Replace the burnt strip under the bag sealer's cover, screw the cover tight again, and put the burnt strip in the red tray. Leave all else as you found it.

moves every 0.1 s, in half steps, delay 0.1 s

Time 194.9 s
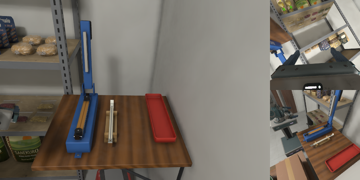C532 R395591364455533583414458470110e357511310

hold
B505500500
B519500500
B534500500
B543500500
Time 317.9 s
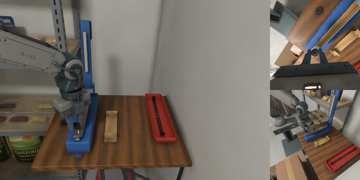C532 R453619374500600500563500578026e398521318

R502502499
hold
hold
R500502500
R500504500
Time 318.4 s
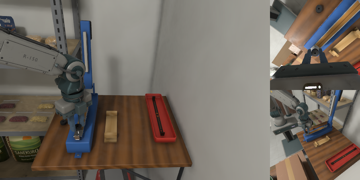C532 R454620374500600500562500578026e398521318

R500506500
R499506498
R499506498
R500504500
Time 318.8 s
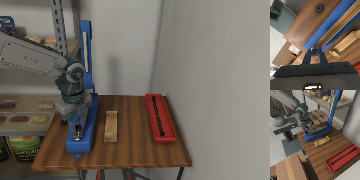C532 R453621374500600500562500578026e398522318

R500506500
R500508500
R500508500
R500506500
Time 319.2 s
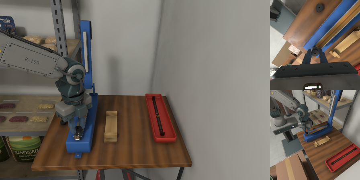C532 R454623374500600500562500578026e399522318

R500506500
R500506500
R500504500
R500504500
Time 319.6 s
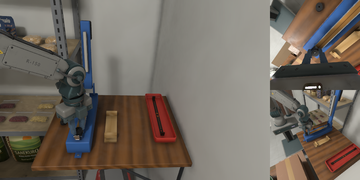C532 R454624374500600500562500578026e400522318

R500504500
R500500500
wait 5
R500500500500546500500
R501500502500592500500
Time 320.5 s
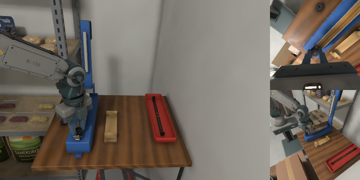C532 R454624374500600500572500569026e399522319

R501500502500606500500
R501500502500606500500
R503502500500608500500
R503502500500610500500
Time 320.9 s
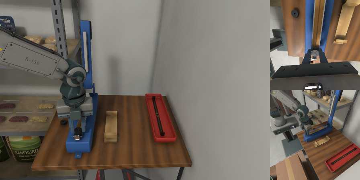C532 R454624374500600500600500506026e396521325

R502502499500608500500
R502502499500600500500
R500502500498562501500
R500502500498516501510
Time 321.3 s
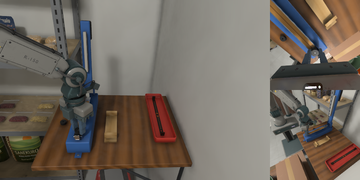C532 R455624374500600500575500434026e394520329

R498502501500458500507
R497502502500412500500
R497500500500394500500
R499498498501392502500
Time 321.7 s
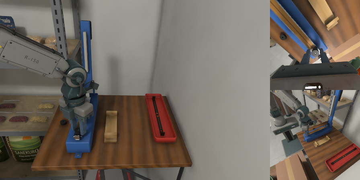C532 R454624374500600500595500470033e395520326

R497498500501392502500
R499500498500392500500
R496500498502392499500
R498500497502398499500
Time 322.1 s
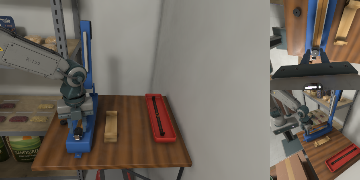C532 R454624374500600500582500558033e398522321

R500500497500436500500
R502500499498486501488
R501500502500544500500
R501500502500588500500
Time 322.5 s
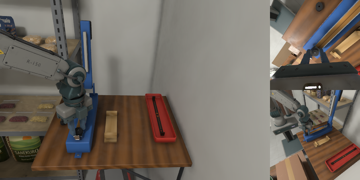C532 R454624374500600500567500574026e399522320

R501500502500606500491
R501500502500608500500
R503500500500608500500
R502500499500608500500
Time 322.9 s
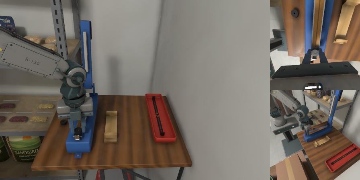C532 R454624374500600500600500505026e396521325

R502500499498608501500
R502500499498600501500
R500500500500562500500
R500500500500516500510
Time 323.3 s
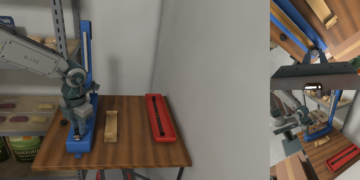C532 R455624374500600500575500434026e393520329

R498500501500458500507
R498500501500412500500
R499500498500394500500
R499500498500392500500
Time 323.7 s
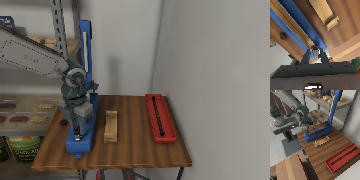C532 R454624374500600500598500480033e395520326

R497500500500392500500e518506471
R497500500500392500500
R499500498500392500500
R500500500501400502500
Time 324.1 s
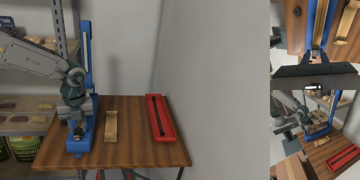C532 R454624374500600500587500550033e399522320

R500500500501438502500
R499500498500486500488
R498500501499542498500
R500500503500586500491
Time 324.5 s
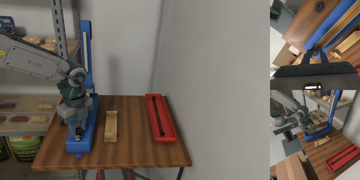C532 R454624374500600499572501569026e400522319

R501500502500606500500
R501500502500610500500
R501500502500610500500
R501500502499608498500
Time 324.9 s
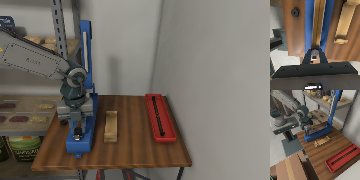C532 R454624374499600500600501505026e396521325

R501500502499608498500
R501500502500602500500
R501500502500564500500
hold
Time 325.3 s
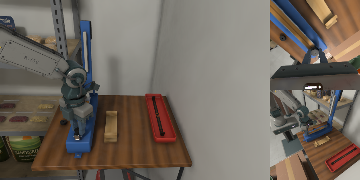C532 R455624374500600500576500435026e394520329

hold
hold
R500500503500454500510
R498500501500408500507
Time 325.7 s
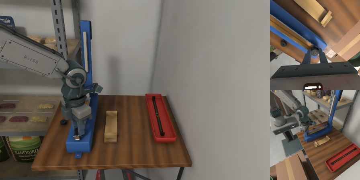C532 R455624374500600500576500435027e394520328

R499500498500392500500
R499498498500390500500
R499500498500390500500
R499500498500392500500
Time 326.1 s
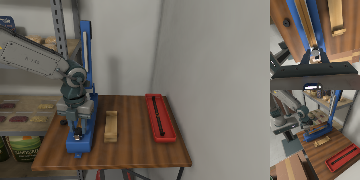C532 R454624374500600500599500511033e397521323

R499500498501392502500
R499500498501400502500
R500500500502438499500
R498500501502486499488
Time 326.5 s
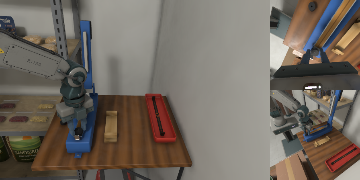C532 R454624374500600500563500577033e400522319

R498500501500542500500
R501500502500586500500
R501500502500606500492
R503500500500610500492
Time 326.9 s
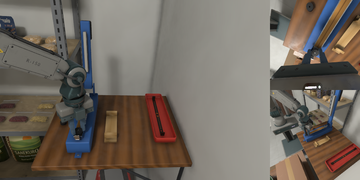C532 R454624374500600500594500535026e397521322

R502500499498608501500
R502500499498608501500
R502500499498608501500
R502500499498600501500
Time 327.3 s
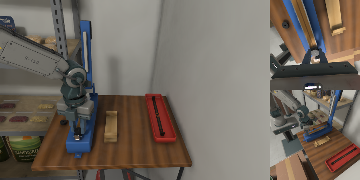C532 R455624374500600500590500456026e394520328

R500500500500564500500
R500500500500516500510
R498500501500458500507
R498500501500412500500
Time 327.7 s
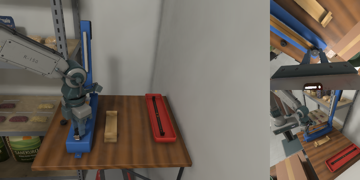C532 R455624374500600500578500437034e394520329

R499500498500394500500
R499500498500392500500e517506470
R497500500500392500500
R499500498500392500500
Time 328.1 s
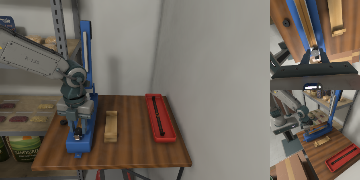C532 R454624374500600500598500521033e397521323

R497500500501392502500
R499500498501400502500
R500500497500438500500
R500500500500484500488
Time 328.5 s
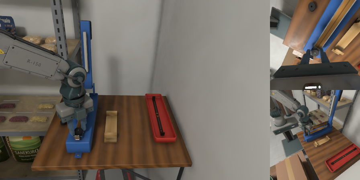C532 R454624374499600500565500576033e400523318

R500500503500542500500
R501500502500588500500
R501500502500606500492
R501500502499608498500
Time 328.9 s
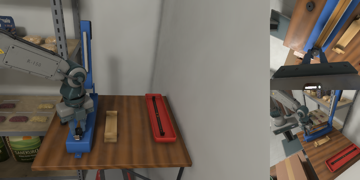C532 R454624374499600500590501544026e398521322

R501500502499608498500
R501500502500608500500
R501500502500608500500
R500500500499600498500
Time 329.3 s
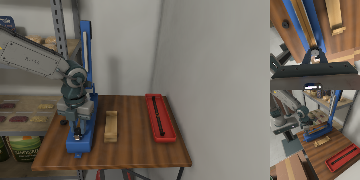C532 R454624374500600500594500465026e395520327

R500500500499562498500
R500500500500516500510
R498500501500458500507
R498500501500412500500
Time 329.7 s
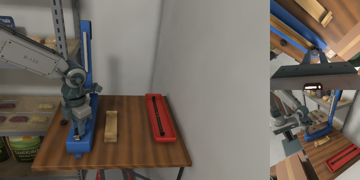C532 R454624374500600500583500444033e394520328

R499500498500394500500
R500500497500392500500
R499500498500392500500
R498500501500392500500
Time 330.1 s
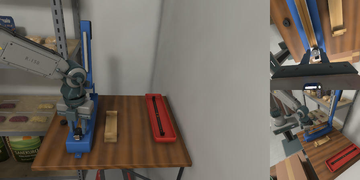C532 R454624374500600500598500521033e397521323

R497500500500392500500
R499498498501400502500
R499498498501438502500
R500500500500486500488
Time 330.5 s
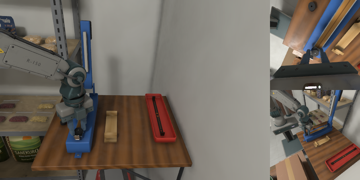C532 R454624374499600500563501577033e400522319

R500500500500542500500
R501500502500586500500
R503500500499606498500
R503500500499608498500
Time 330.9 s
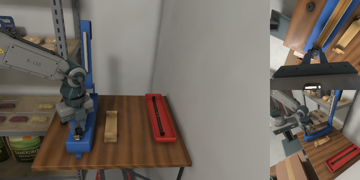C532 R454624374500600500594501535026e397521323

R502500499500608500492
R502500499500608500500
R502500499499608498500
R502500499499602498500
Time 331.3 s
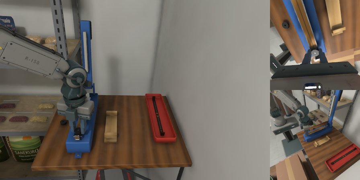C532 R454624374500600500594500465026e394520328

R500500500500564500500
R500500500500522500500
hold
hold
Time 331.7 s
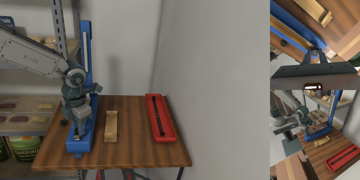C532 R455624374500600500574500432026e393520329

R498500501500454500510
R497500500500408500507
R499500498500392500500
R497500500500392500500
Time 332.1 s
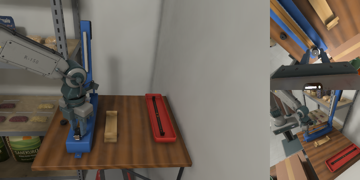C532 R454624374500600500598500480033e395520326

R497500500500392500500e518508471
R499500498500392500500
R500500497500392500500
R500500500500400500500
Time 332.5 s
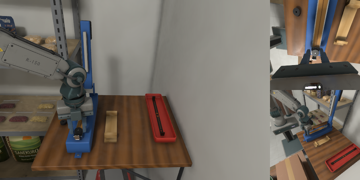C532 R454624374500600500587500549033e399522320

R498500501500438500500
R500500500500486500488
R500500500500542500500
R501500502500586500500
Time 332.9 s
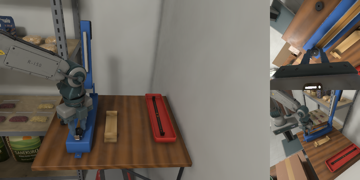C532 R454624374500600499573501569026e399522320

R501500502500606500500
R501500502500608500492
R501500502500608500500
R503500500499608498500
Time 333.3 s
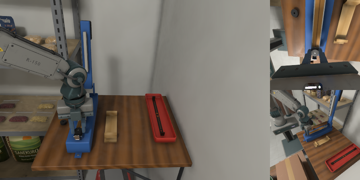C532 R454624374499600500600501505025e396521325

R502500499499608498500
R502500499499602498500
R500500500500564500500
R500500500500514500510
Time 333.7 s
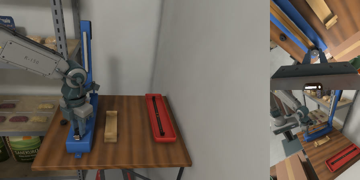C532 R455624374500600500576500435025e394520329

R498500501500456500507
R498500501500414500500
R499500498500396500500
R499500498500392500500
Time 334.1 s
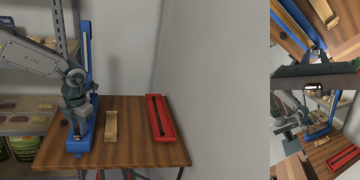C532 R454624374500600500598500480032e395521326

R497500500500390500500
R499500498500392500500
R499500498501392502500
R499500498501400502500
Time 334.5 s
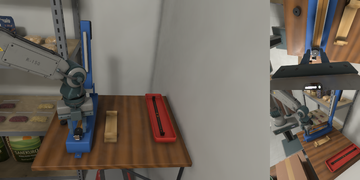C532 R454624374500600499587501549032e399522321

R500500500502438499500
R500500500500486500488
R500498500500542500500
R501500502500586500500
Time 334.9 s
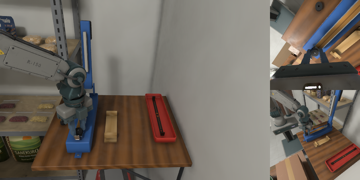C532 R454624374500600500567500574025e399522320

R501500502500606500500
R501500502500608500493
R501500502499608498500
R502500499497608500504
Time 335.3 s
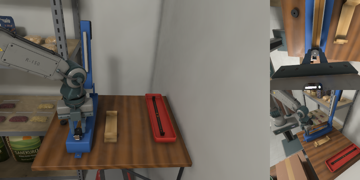C532 R454624374500600500600500505025e396521325

R502500499500608500500
R502500499500602500500
R500500500500564500500
R500500500500514500510
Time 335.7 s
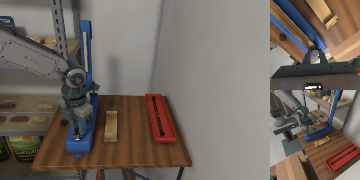C532 R455624374500600500575500433025e393520329

R498500501500458500507
R498500501500414500500
R499500498500394500500
R499498498500390500500
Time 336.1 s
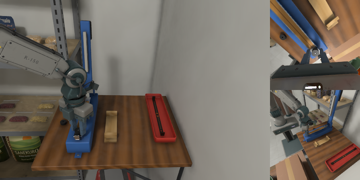C532 R454624374500600500595500470032e395520326

R499498498500392500500
R497500500500392500500e520508470
R497502500501392502500
R499500498501400502500
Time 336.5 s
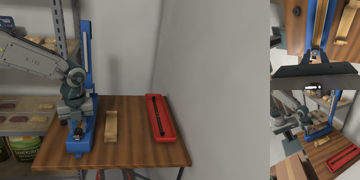C532 R454624374500600500587500550032e399522320

R500500500500438500500
R500500500500486500488
R500500500500542500500
R501500502500586500500
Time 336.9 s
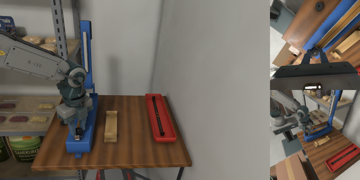C532 R454624374499600500567501574025e400522319

R501500502499606498500
R503500500499608498493
R503500500500608500504
R502500499500608500500
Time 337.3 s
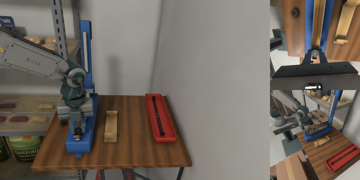C532 R454624374500600500600500506025e396521325

R502500499500608500500
R502500499500602500500
R500500500500564500500
hold
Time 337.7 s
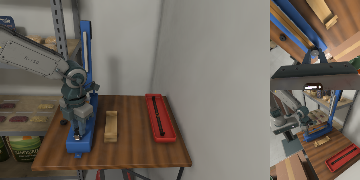C532 R455624374500600500576500435025e394520329

hold
hold
R498500501500454500510
R498500501500410500508
